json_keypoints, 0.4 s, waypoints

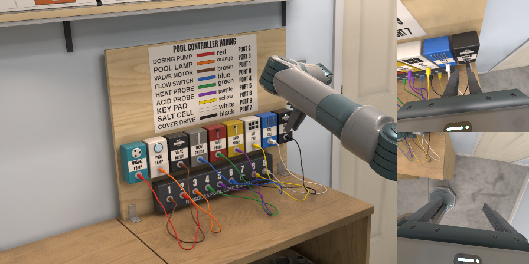R 424 -379 560, 0 0 -100, 0 -100 0, 128. L 781 -73 223, 56 -1 -83, -1 -100 0, 24. Base. Camera -643 1184 783, 82 -49 -29, -53 -85 -5
{"right": {"points": [423.8, -379.2, 680.0, 423.9, -304.9, 560.2, 423.6, -452.9, 559.8]}, "left": {"points": [713.2, -72.4, 321.9, 780.6, -95.1, 222.8, 781.1, -51.5, 222.8]}, "base": [0.0, 0.0, 0.000]}

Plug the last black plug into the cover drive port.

{"right": {"points": [424.3, -378.7, 679.9, 424.3, -304.4, 560.1, 424.0, -452.4, 559.7]}, "left": {"points": [643.5, 7.0, 349.4, 721.0, -43.0, 258.0, 721.1, 56.3, 257.7]}, "base": [0.1, 0.0, 0.000]}
